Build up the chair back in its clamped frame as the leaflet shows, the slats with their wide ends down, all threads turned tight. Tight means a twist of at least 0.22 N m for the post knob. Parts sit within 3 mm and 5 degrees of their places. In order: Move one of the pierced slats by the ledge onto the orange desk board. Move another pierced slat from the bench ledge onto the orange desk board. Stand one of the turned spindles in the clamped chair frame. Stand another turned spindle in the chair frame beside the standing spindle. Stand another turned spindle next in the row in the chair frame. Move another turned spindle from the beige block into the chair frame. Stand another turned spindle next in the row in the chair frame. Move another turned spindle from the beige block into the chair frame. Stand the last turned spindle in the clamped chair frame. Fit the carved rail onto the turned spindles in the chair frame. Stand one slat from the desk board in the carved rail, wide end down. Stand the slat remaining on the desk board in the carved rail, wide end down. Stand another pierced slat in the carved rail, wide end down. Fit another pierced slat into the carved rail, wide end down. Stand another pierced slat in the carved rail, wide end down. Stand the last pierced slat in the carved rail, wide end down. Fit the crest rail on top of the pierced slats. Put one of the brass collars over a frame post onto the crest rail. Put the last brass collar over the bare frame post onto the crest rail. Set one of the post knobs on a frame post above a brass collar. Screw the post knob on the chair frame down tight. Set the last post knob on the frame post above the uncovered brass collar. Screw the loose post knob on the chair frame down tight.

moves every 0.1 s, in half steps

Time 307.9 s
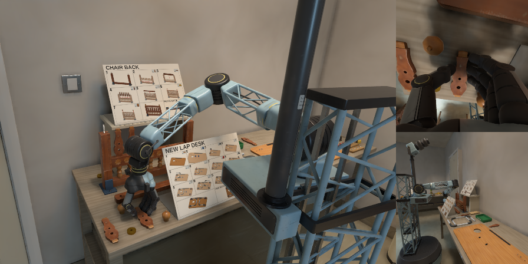C520 R447679480501600500574499567024t500474676i530523679m500521678r470525678e524562555

Rm500499499
R499500496500492500500t500507498i500497499m500498500r500495499
R500500489500482500500
R500500483500476500500i500496499
R499500480500474500500
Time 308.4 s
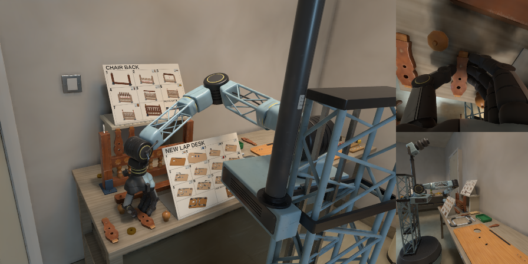C520 R447679478501600500566499575022t500475676i530523678m500521678r470525678e522561554

R500500483499476502500
R500500487499480502500
R500500494500488500500
hold
hold
